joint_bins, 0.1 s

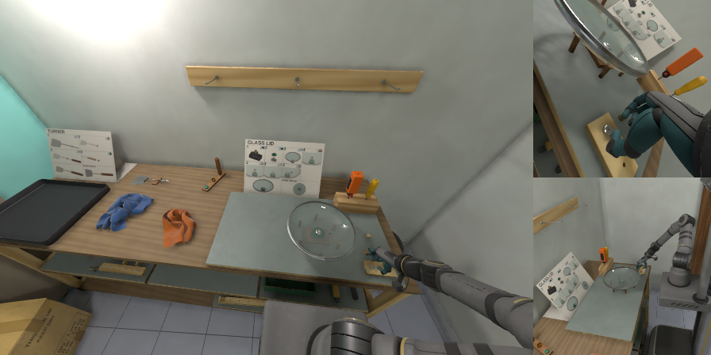R joints 102 42 51 126 23 20 -103, 349 -210 58, 4 1 -100, 94 35 4, 14, tips 14 21 91, 14 57 91, 5 36 63. Torso joints 527. Base. Camera 22 167 747, 74 8 -67, 11 -99 0

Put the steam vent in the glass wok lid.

129 128 128 128 128 128 128 45 128 128 128 128 128 128 128 128 128 128 128 128 128
